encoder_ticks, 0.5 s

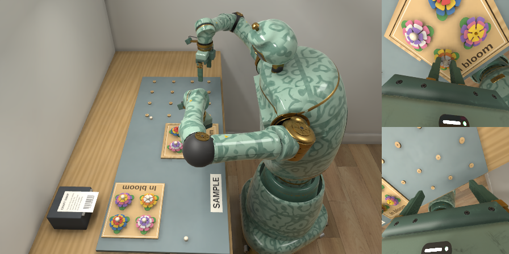R joints 117 72 -76 133 -121 133 34, 405 -295 141, -1 -1 -100, -32 -95 1, 110. L joints 124 26 -103 121 126 -93 60, 435 67 53, 1 -1 -100, -87 -50 0, 23. Torso joints 149. Base. Camera 408 907 924, 4 -73 -68, -100 -4 -2
3380,2863,1187,3556,670,3557,2429,110,3463,2342,878,3426,3487,995,2736,23,149,0,0,2048

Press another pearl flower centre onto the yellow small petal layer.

3380,2862,1188,3557,670,3557,2431,110,3500,2373,890,3437,3537,974,2719,23,149,0,0,2048
